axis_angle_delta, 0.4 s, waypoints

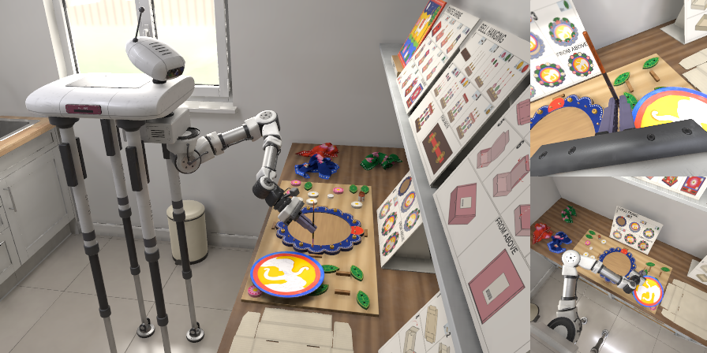R 765 -208 158, 80 -17 -58, -21 -98 -1, 5. Base. Camera 860 -1566 1005, -17 89 -43, 98 18 -2

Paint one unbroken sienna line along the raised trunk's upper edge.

position: -2.8 -8.0 -0.1; rotation: -0.03 0.03 -1.00 6.7; gripper: 0.0
